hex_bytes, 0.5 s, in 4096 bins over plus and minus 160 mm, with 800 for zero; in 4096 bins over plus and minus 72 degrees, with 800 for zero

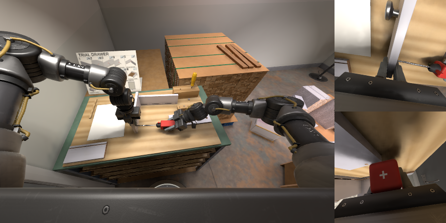R -2 578 342, -77 63 -3, 4 0 -100, 42. L -192 540 334, 0 100 -1, 100 0 5, 16. Base. Head 0 52. Camera 1515, 0 79 61, 100 0 0

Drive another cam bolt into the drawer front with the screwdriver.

7CE7FA83E800800800B607FC83D8017E58057F6FF2800800800800800
